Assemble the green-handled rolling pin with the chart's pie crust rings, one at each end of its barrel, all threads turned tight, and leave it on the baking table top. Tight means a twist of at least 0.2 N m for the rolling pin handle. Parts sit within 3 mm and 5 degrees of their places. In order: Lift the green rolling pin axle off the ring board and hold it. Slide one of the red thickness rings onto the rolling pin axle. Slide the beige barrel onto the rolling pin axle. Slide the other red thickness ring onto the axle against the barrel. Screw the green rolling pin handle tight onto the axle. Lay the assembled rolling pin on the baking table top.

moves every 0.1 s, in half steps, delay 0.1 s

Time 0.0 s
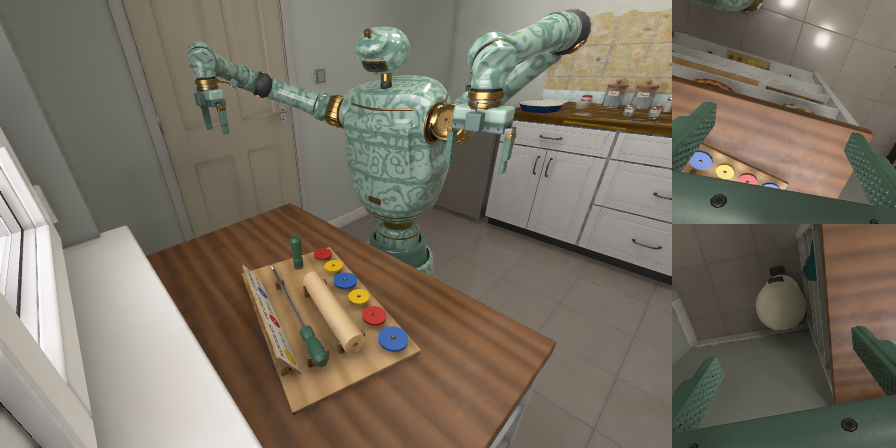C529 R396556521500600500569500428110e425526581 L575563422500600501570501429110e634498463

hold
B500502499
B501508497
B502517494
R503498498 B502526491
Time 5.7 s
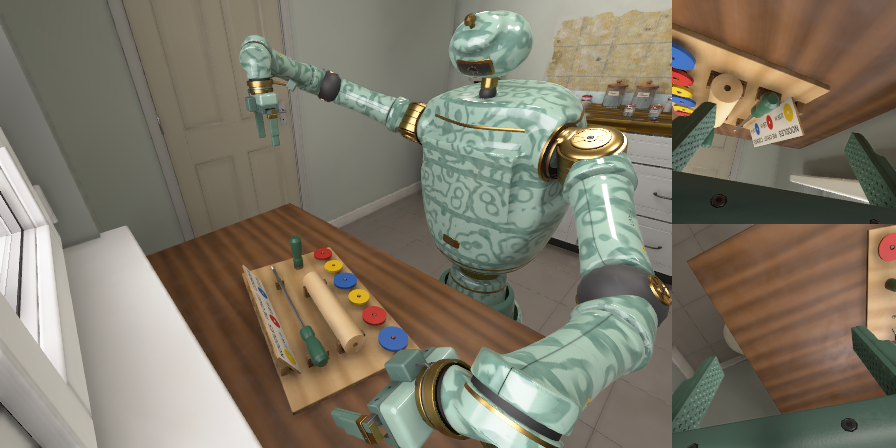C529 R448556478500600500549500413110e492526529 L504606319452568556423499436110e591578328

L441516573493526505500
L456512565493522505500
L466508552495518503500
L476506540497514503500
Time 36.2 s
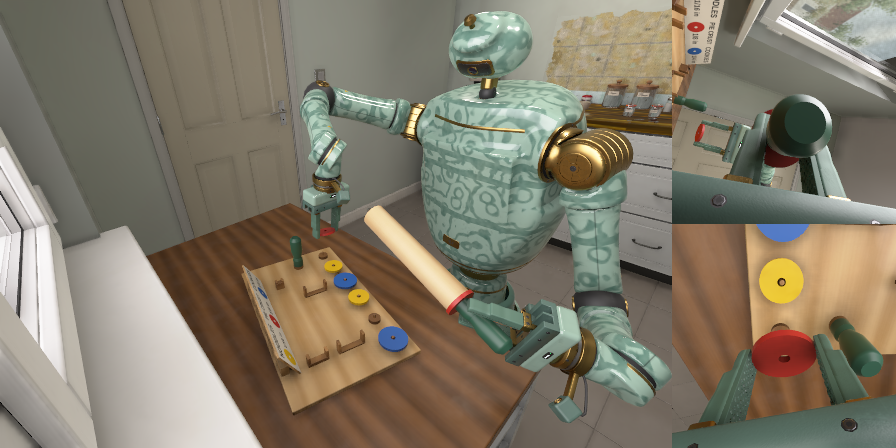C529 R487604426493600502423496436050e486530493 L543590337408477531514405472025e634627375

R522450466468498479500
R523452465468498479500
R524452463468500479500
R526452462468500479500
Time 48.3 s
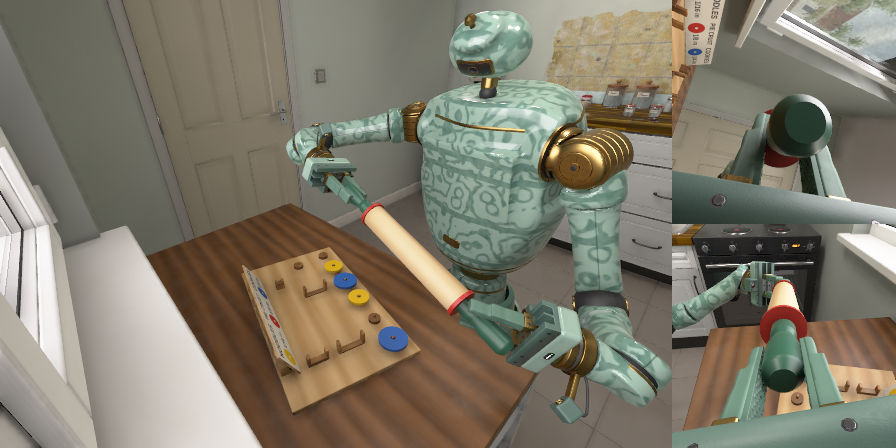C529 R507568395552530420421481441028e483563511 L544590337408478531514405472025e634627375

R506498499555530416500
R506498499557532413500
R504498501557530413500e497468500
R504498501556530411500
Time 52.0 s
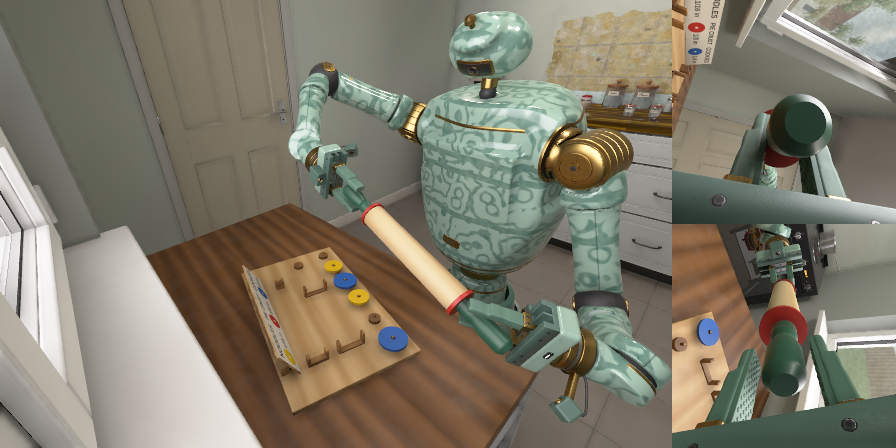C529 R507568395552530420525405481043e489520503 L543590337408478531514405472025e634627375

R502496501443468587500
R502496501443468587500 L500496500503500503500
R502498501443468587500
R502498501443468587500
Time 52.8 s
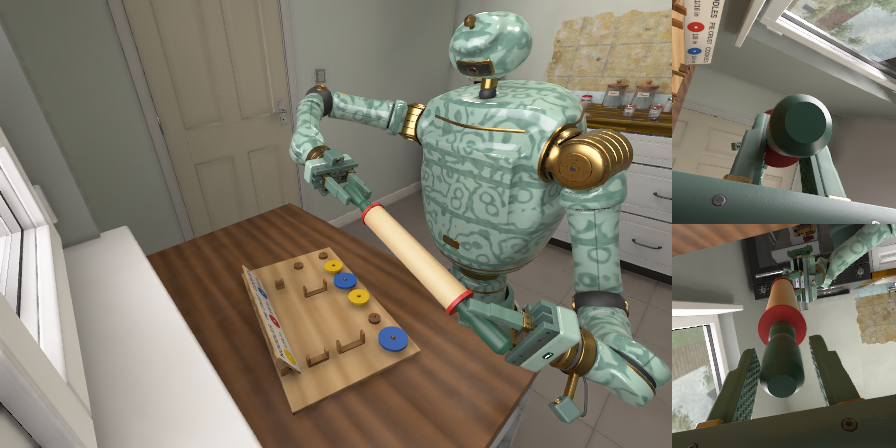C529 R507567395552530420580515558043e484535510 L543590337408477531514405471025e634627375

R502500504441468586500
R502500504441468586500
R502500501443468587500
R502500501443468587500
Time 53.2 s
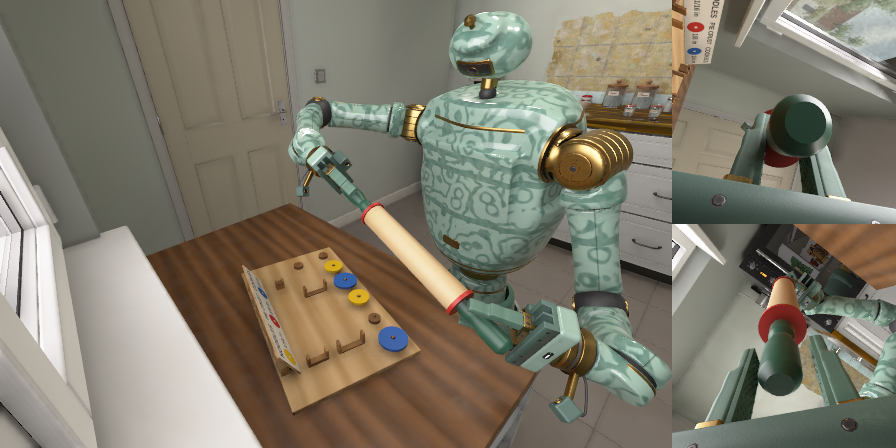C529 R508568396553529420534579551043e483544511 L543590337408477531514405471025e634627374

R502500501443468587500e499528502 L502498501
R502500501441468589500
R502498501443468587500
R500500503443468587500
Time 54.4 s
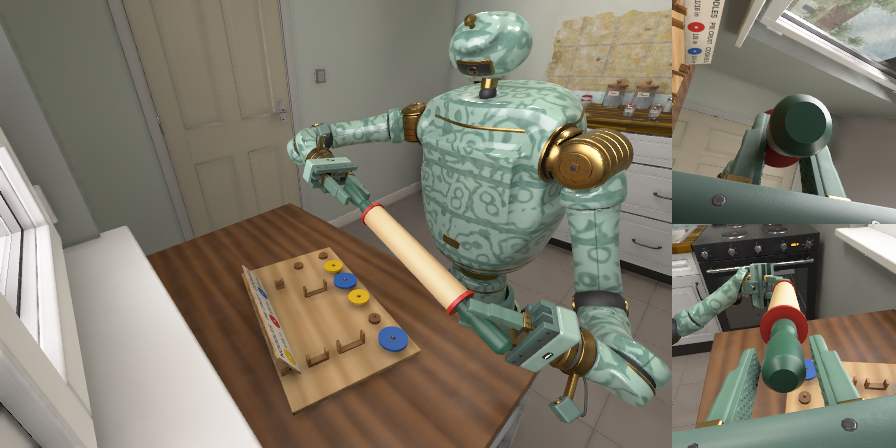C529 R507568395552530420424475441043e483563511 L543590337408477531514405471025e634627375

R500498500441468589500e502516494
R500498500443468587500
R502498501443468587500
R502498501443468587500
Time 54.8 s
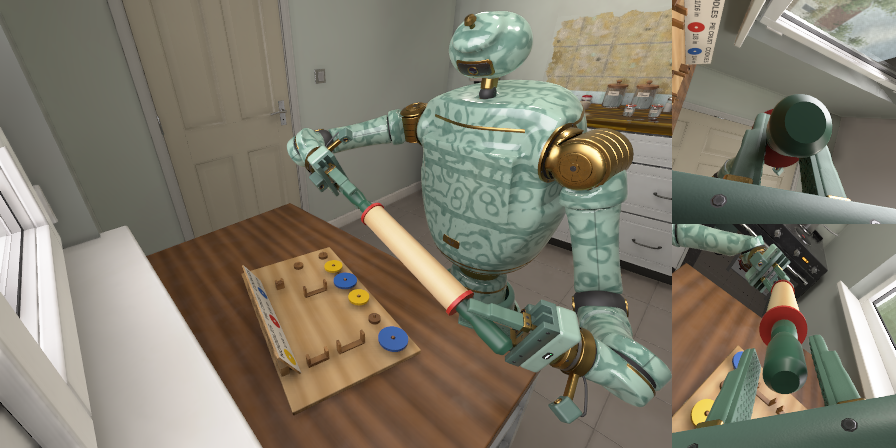C529 R507568395552530420475416452043e484568510 L543590337408477531514405471025e634627375

R502498501443468587500
R502498501445470584500
R502498501465480554500
hold
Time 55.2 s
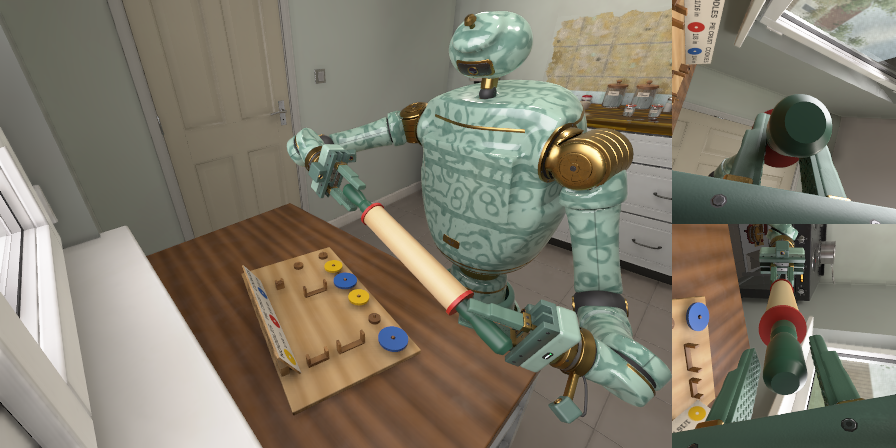C529 R507568395552530420540409493043e484572508 L543590337408477531514405471025e634627375

hold
hold
R503498500500500500460
R503500500500500500460
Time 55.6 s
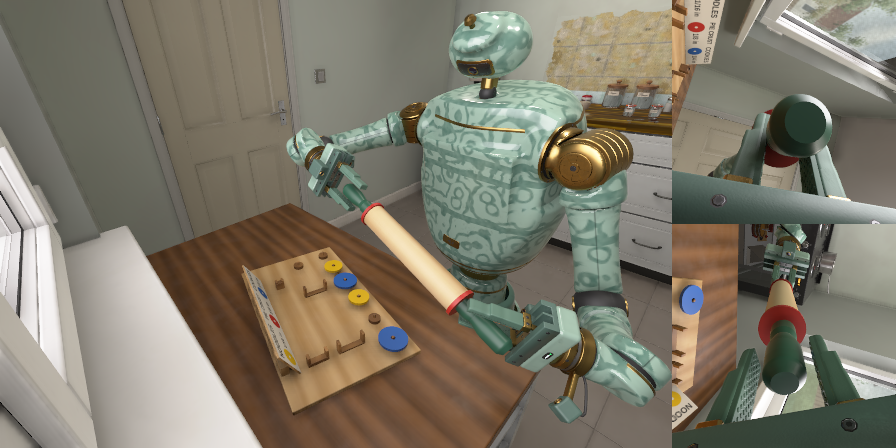C529 R507568395553529420548412499043e485573508 L543590337408477531514405471025e634627375

R502500501500500500460
hold
R502498501513508480500e497488503
R502498501535520446500
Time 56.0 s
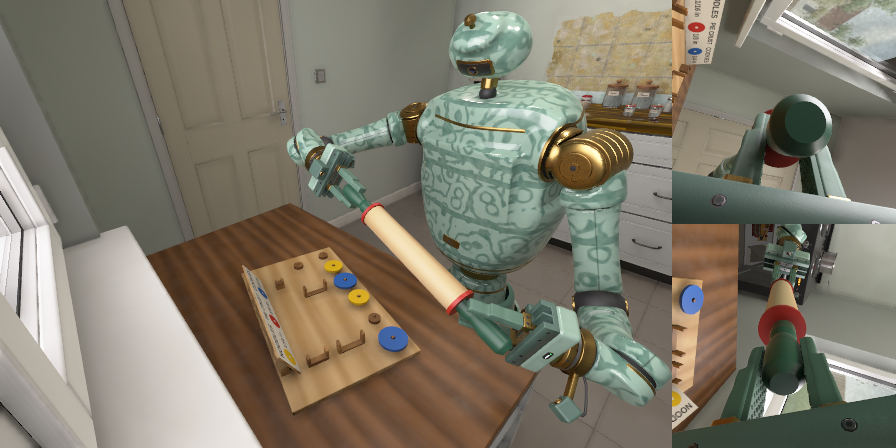C529 R507568395552530420547412498028e485573508 L543590337408477531514405471025e634627375

R502498501551528421500
R502498501557530413500
R502498501557530413500
R503498503557530413500
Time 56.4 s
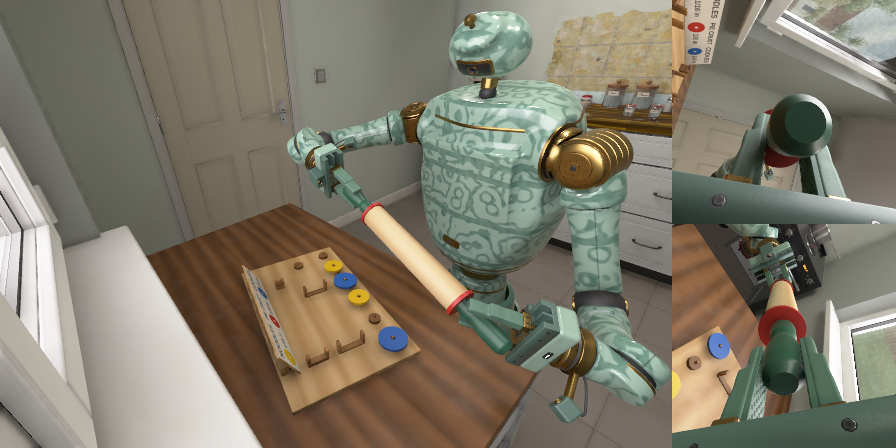C529 R507568395552530420490409460028e484569509 L543590337408477531514405471025e634627375

R503500503557530410500e496478505
R503498500557530410500
R503498500557530410500
R503498503557530410500
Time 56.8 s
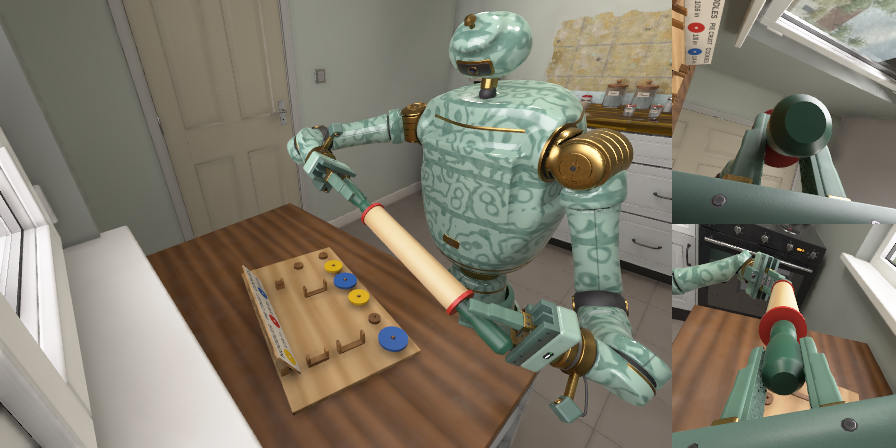C529 R507568395552530420432459440028e483564510 L543590337408477531514405471025e634627375

R503498503557532410500
R504496501557530410500
R503498500556530411500e497472503
R503498500556530411500
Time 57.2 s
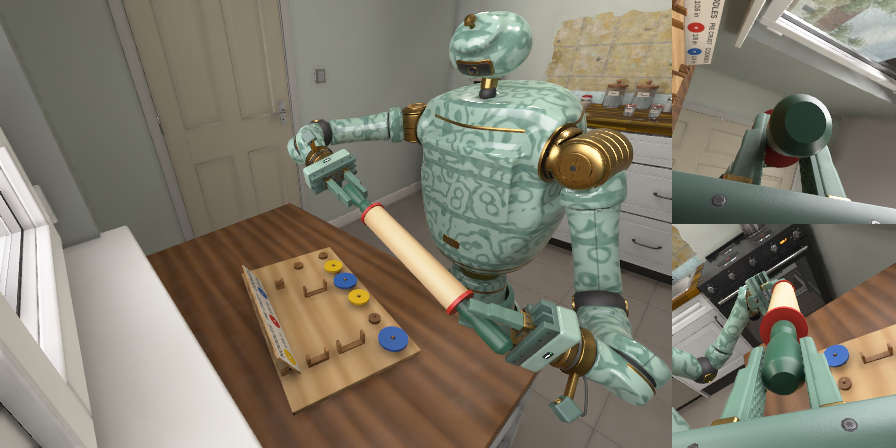C529 R507568395552530420416534458028e483560511 L543590337408477531514405471025e634627375

R503498503557530410500
R503498503556530411500
R504498501556530411500
R503498500557530410500
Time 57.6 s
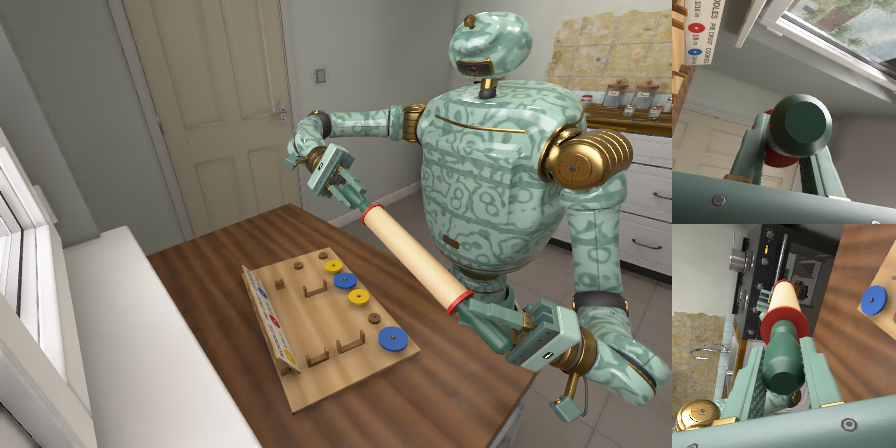C529 R507568395552531420452588503028e482553511 L543590337408478531514405472025e634627375

R503498500557530410500
R504498501557532410500
R504498501556532411500e503468497
R503498500556530411500
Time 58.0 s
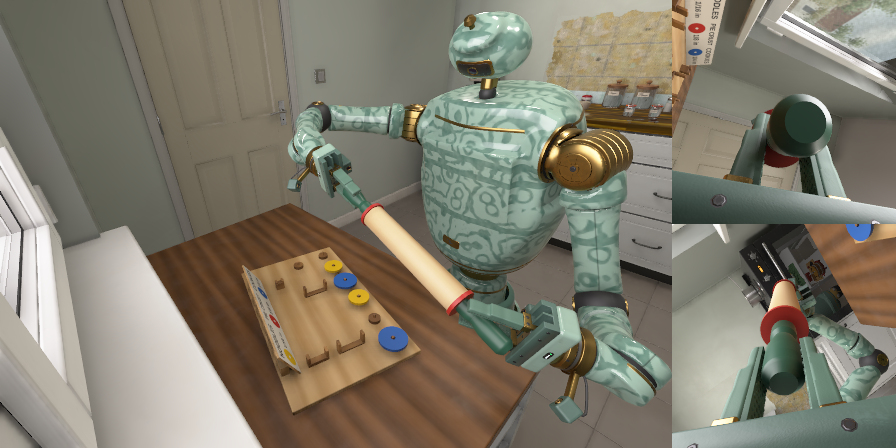C529 R507568395552531420519587546028e483546511 L543590337408478531513405472025e634627375

R503498500556530411500
R503498500556532411500
R504498501556532411500
R503498500556532411500
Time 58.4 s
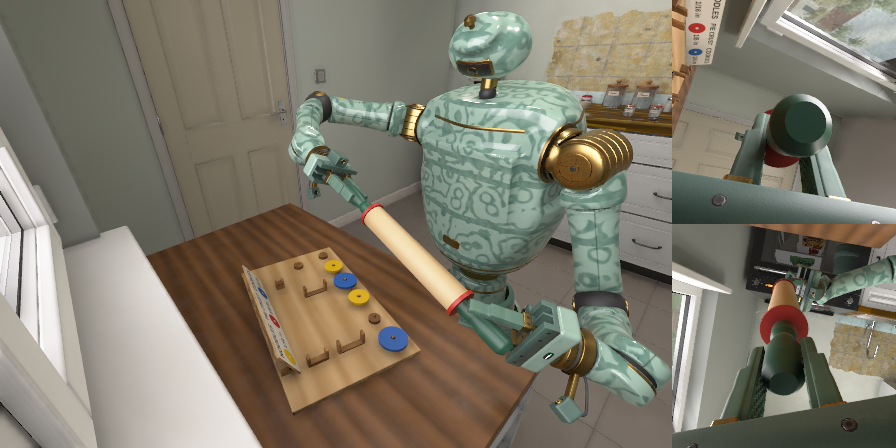C529 R507568395552531420574531560028e483539510 L543590337408478531513405472025e634627375

R503498500556532411500e508464491
R503500500556532411500
R503500500556532411500
R503500500556532411500
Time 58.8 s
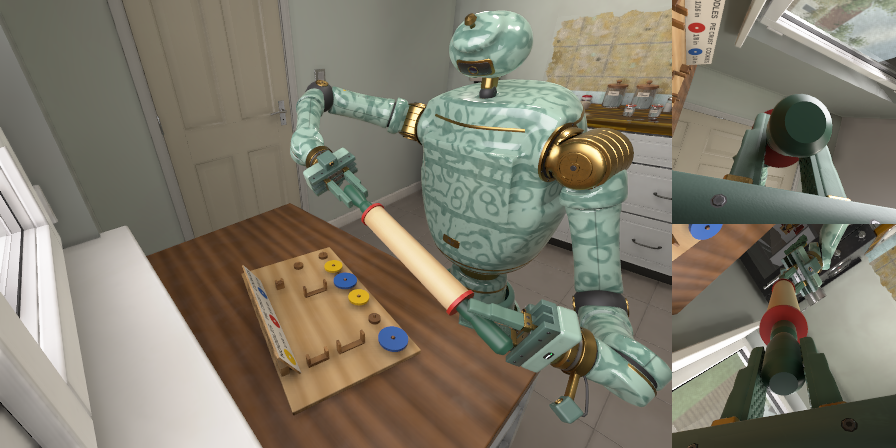C529 R507568395552530420582456537028e485531508 L544590337408478531513405472025e634626375

R503498500555532413500
R503498500556532411500
R503498500557532413500
R503500500557532413500
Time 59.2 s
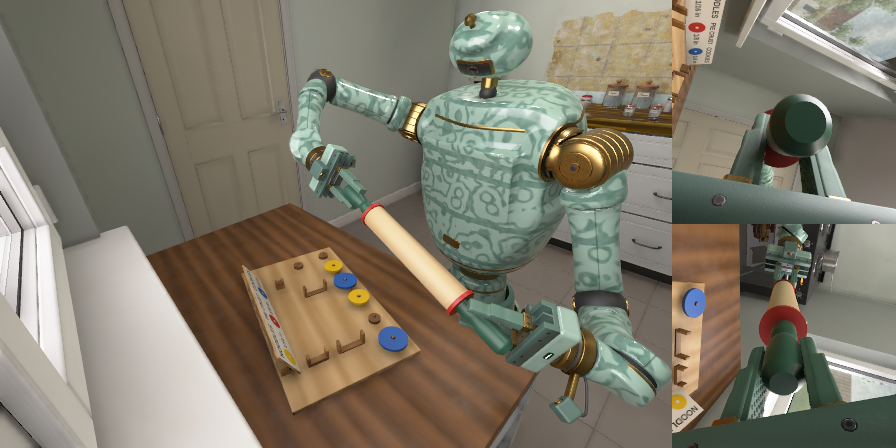C529 R507568395552530420539408491028e488523505 L543590337408478531513405472025e634626375

R503500500544524433500
R503500500522512466500
hold
hold
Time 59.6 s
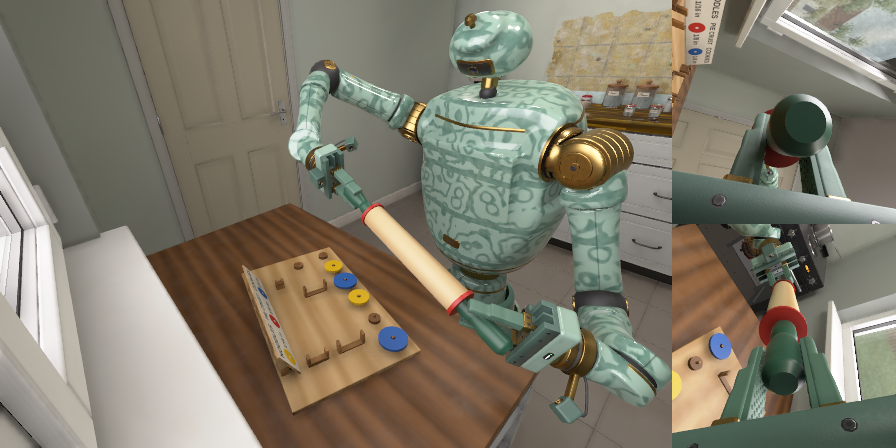C529 R507568395552530420498407464028e490517502 L544590337408478531513405472025e634627375

hold
R503498500499500502515
hold
hold
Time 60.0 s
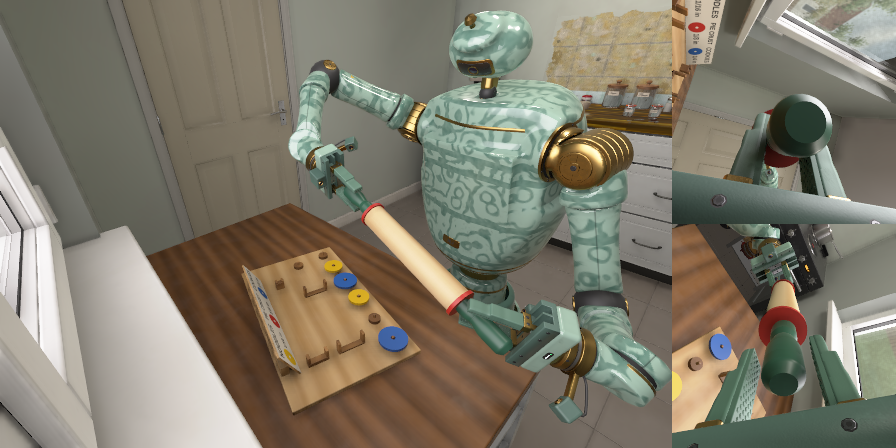C529 R507568395552530420498407464043e490517502 L543590337408477531514405471025e634627375

R502500501
R502500501487492520500
R502498501465480554500
R500498503447470578500
R500498503443468587500
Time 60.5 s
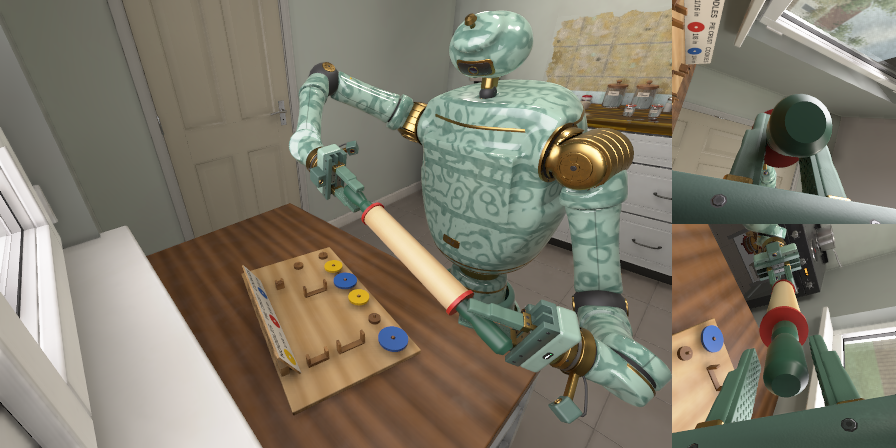C529 R508568395552530420517405476043e489520503 L543590337408477531514405471025e634627375

R502498501441468589500
R502498501443468587500
R500498500443468587500
R500498500443468587500
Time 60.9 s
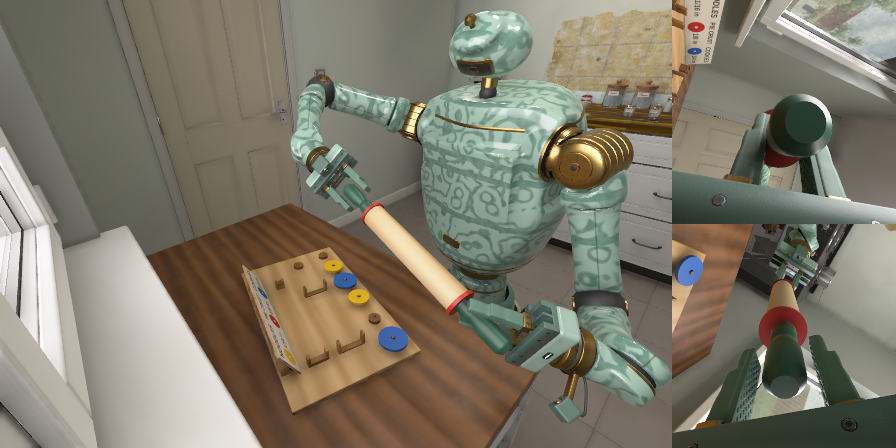C529 R508568395552530420572435523043e486528507 L543590337408477531514405471025e634627375

R502498501443468587500
R502498501443468587500
R502498501443468587500
R502500501443468587500
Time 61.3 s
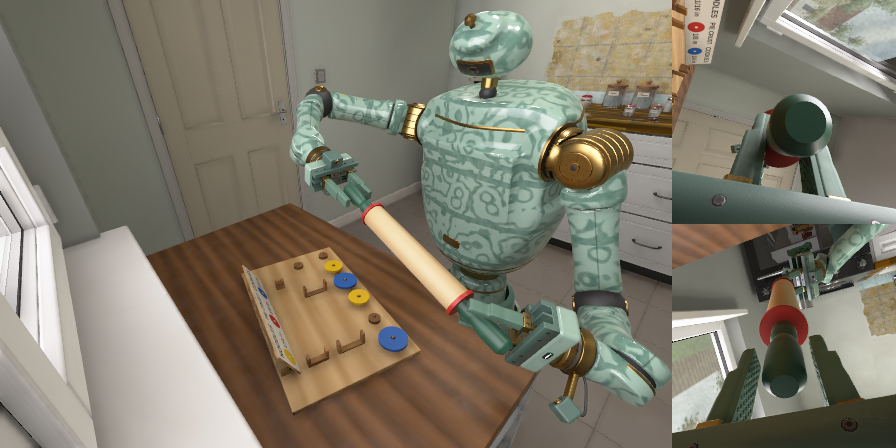C529 R507568395552530420583506556043e484536509 L543590337408477531514405471025e634627375

R502500501443468587500e495532506
R500498503443468587500
R502498501443468587500
R502498501443468587500
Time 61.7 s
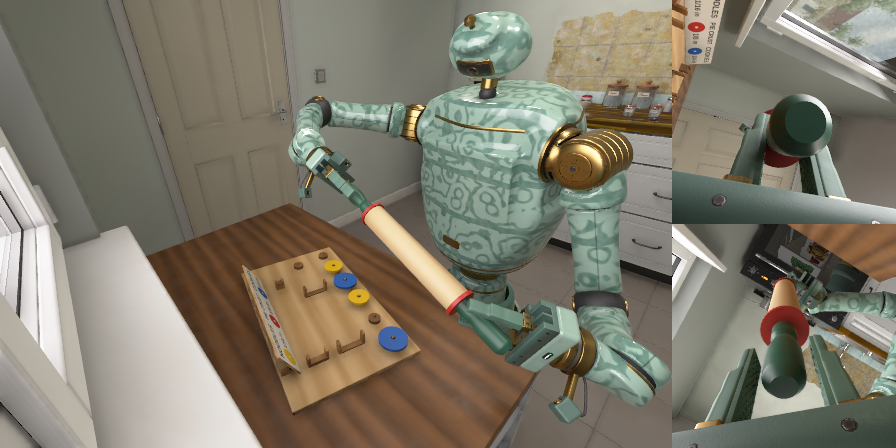C529 R507568395552530420541573554043e483543511 L543590337408477531514405471025e634627375

R502498501443468587500
R502498501443468587500
R502500501443468587500e500530500
R502500501443468587500
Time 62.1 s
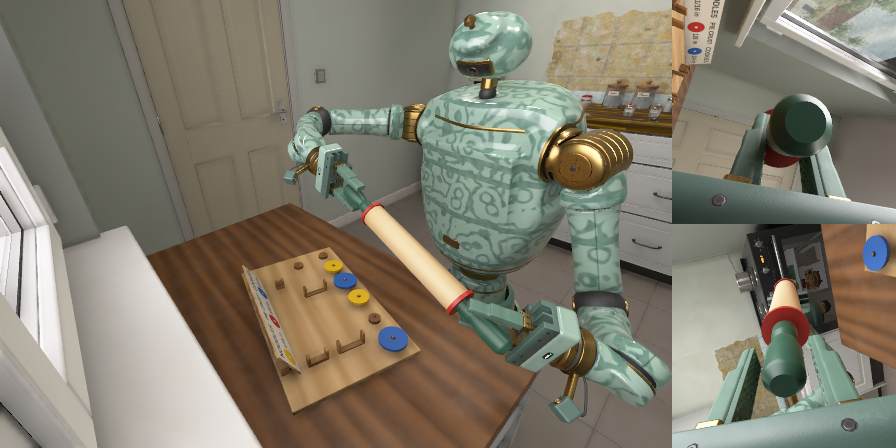C529 R507568395552530420474595519043e482551511 L543590337408477531514405471025e634627375

R500498500441468586500
R502498501443466587500
R502498501443468587500e501524496
R502498501441468589500
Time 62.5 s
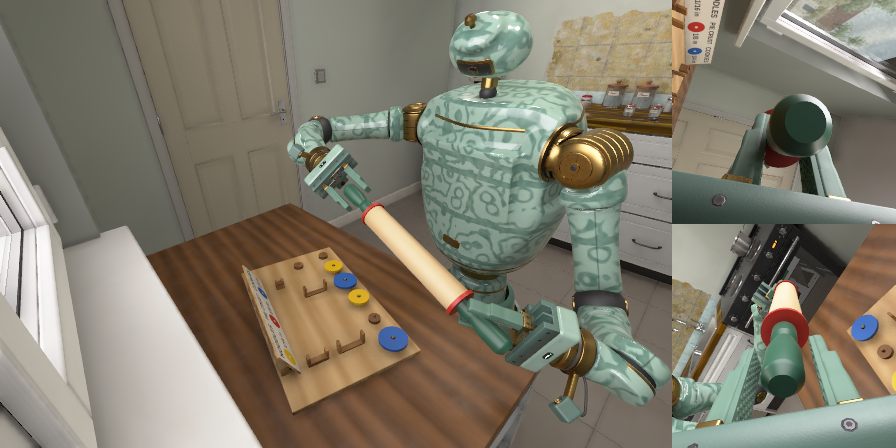C529 R507568395552530420423557471043e482558511 L543590337408477531514405471025e634627375

R502498501443468587500
R502500501443468587500
R502500501443468587500
R502498501443468587500e502520494
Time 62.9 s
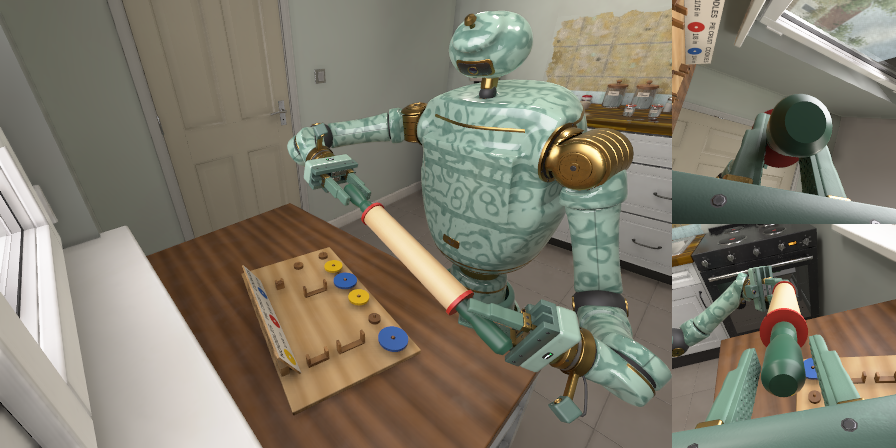C529 R507568395552530420420484442043e483563510 L543590337408477531514405471025e634627375

R500498500443468587500
R500498500441466589500
R502498501441466589500
R502498501441468589500e503514497
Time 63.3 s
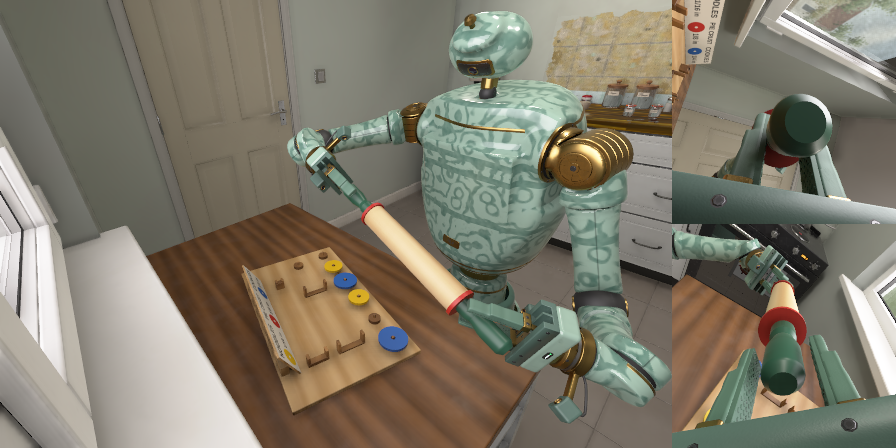C529 R507568395552530420467421449043e484568509 L543590337408477531514405471025e634627375

R502500501443468587500
R502498501443468587500
R502500501455474569500
R502500501478488534500
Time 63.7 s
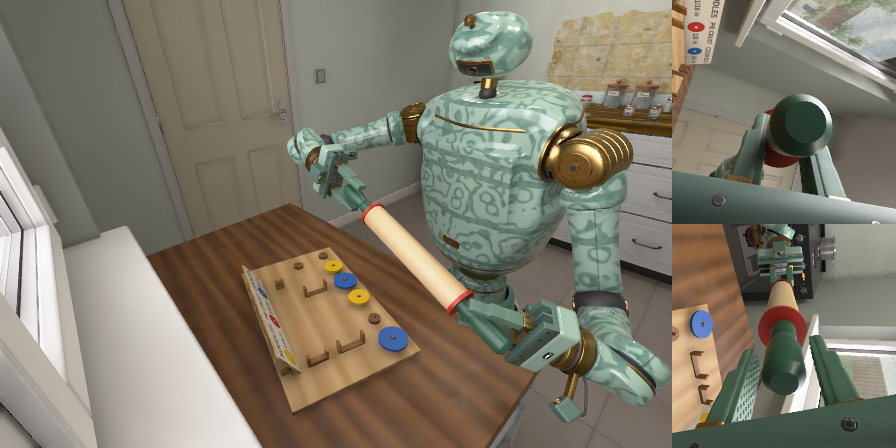C529 R507568395552530420534407488043e484571508 L543590337408477531514405471025e634627375

hold
R502498501500500500500
hold
hold
R502498501500500500460
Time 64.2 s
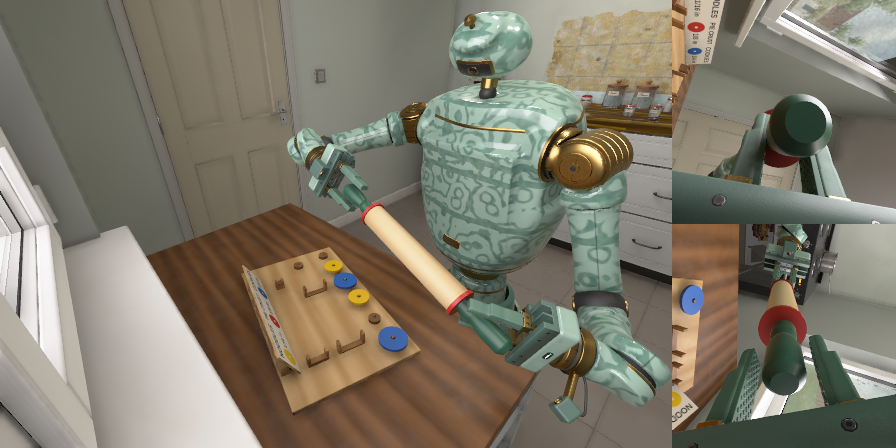C529 R507568395552530420548412499043e484572508 L543590337408477531514405471025e634627375

R502498501500500500460
R502498501500500500471
hold
R502500501512506482500
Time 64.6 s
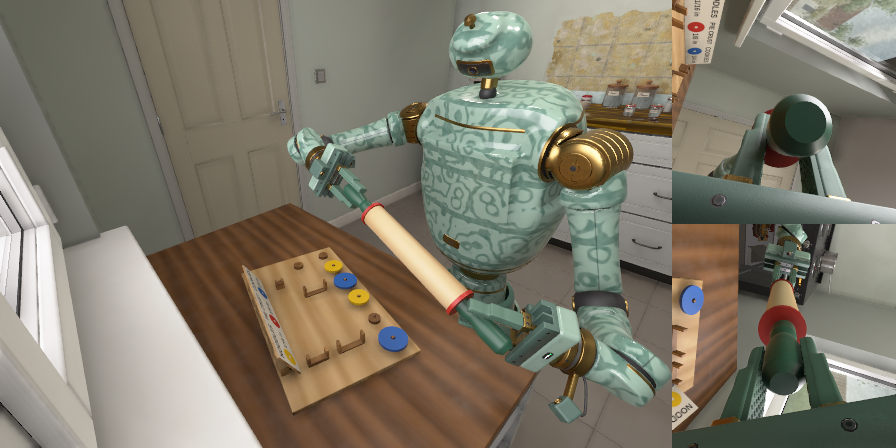C529 R507568395552530420548412499028e484572508 L543590337408477531514405471025e634627375

R502500501535520446500
R502500501551528421500
R502498501557532413500e496478505
R503498500557530413500
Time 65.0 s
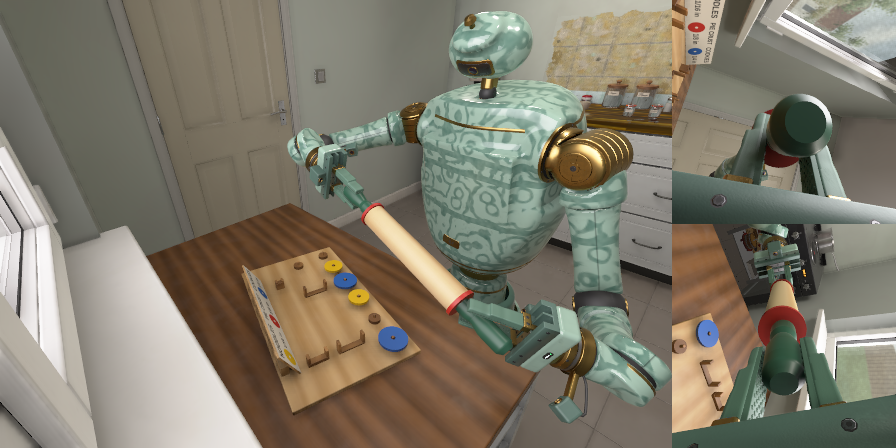C529 R507568395552530420507405469028e484571508 L543590337408477531514405471025e634627375

R503498500559530411500
R503500503557530410500
R503498503557530410500e496478505
R504498501557530410500
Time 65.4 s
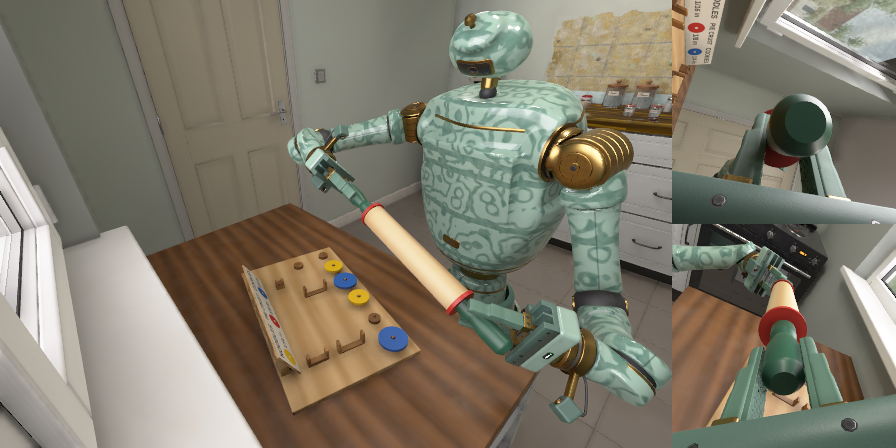C529 R507568395552530420443442442028e483567509 L543590337408477531514405471025e634627375

R503498500556530411500
R503498500556530411500
R502498501557530410500
R504498501557530410500
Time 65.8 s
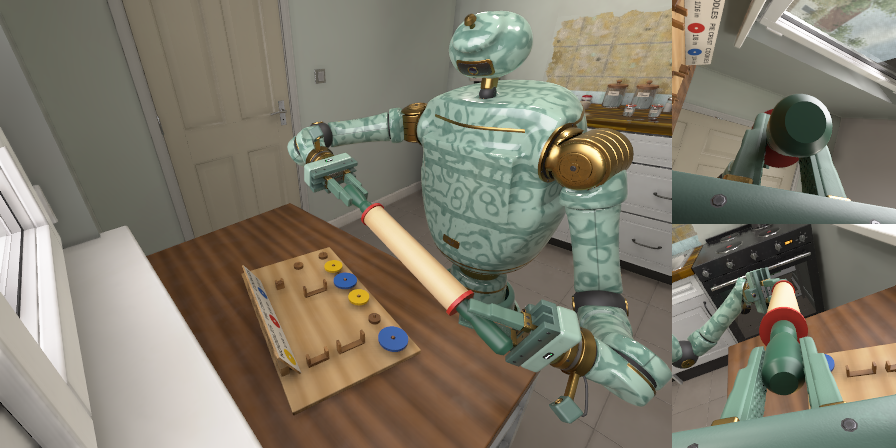C529 R507568395552530420414515450028e483561510 L543590337408477531514405471025e634627375

R504498501556530411500e497472503
R504498501556530411500
R503498500557530410500
R503496500557530410500
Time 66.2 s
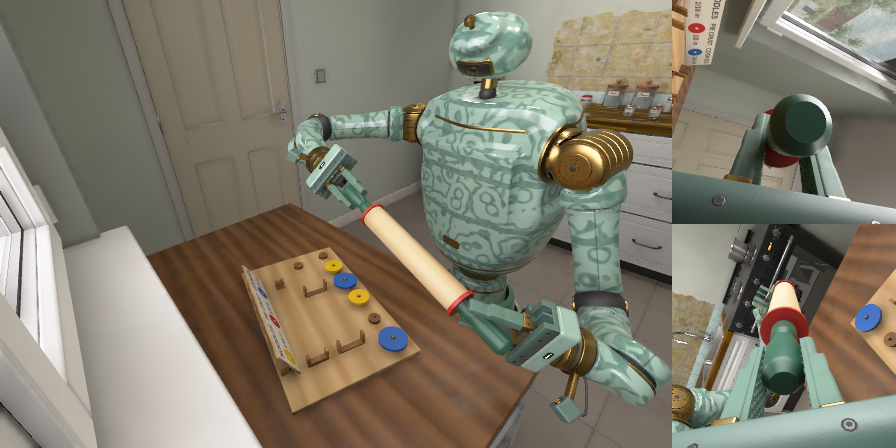C529 R507568395552530420439579491028e482555511 L543590337408478531514405471025e634627375

R504498501556530411500
R504498501556530411500
R504498501557530410500
R503498500557530410500
